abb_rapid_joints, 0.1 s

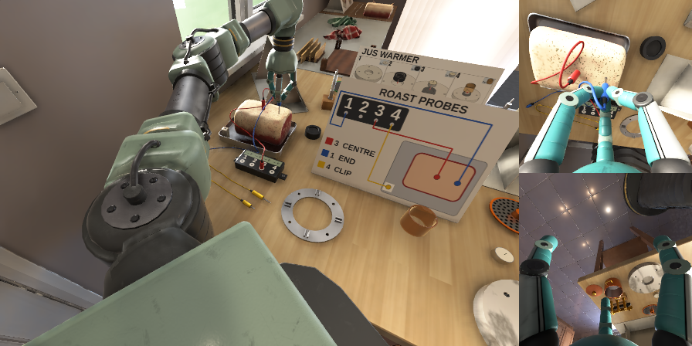R joints 112 81 -85 118 -132 146 97, 334 -429 1123, 0 0 -100, 42 91 0, 142, tips 0 -82 147, 71 41 147, -71 41 147. L joints 91 64 -78 56 127 -125 -161, 499 601 1035, 1 0 -100, 96 -29 1, 5, tips 0 10 147, 10 -6 146, -9 -5 147. Torso joints 389. Base. Head 57 48. Camera 68 66 1422, 37 56 -75, 83 -55 0
T_ROB_R: MoveAbsJ [112.3,81.2,-84.8,118.2,-131.9,146.2,96.7], vmax, fine, tool0;
T_ROB_R: g_MoveTo 142.1;
T_ROB_R: Set_thumb [0.0,-81.8,146.7];
T_ROB_R: Set_index [70.7,40.8,146.7];
T_ROB_R: Set_middle [-70.7,40.8,146.7];
T_ROB_L: MoveAbsJ [91.0,63.9,-77.7,56.5,127.0,-125.4,-160.8], vmax, fine, tool0;
T_ROB_L: g_MoveTo 5.3;
T_ROB_L: Set_thumb [0.0,10.1,146.5];
T_ROB_L: Set_index [9.6,-6.4,146.5];
T_ROB_L: Set_middle [-8.7,-5.4,146.6];
Set_torso [389.2];
Set_base [0.0,0.0,0.0];
Set_head [56.6,48.0];

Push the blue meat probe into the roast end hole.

T_ROB_L: MoveAbsJ [90.8,63.9,-77.6,56.8,126.9,-125.1,-160.7], vmax, fine, tool0;
T_ROB_L: g_MoveTo 37.2;
T_ROB_L: Set_thumb [0.0,-20.1,125.4];
T_ROB_L: Set_index [-25.3,14.9,114.2];
T_ROB_L: Set_middle [26.2,15.4,113.4];
Set_base [0.1,0.1,0.0];
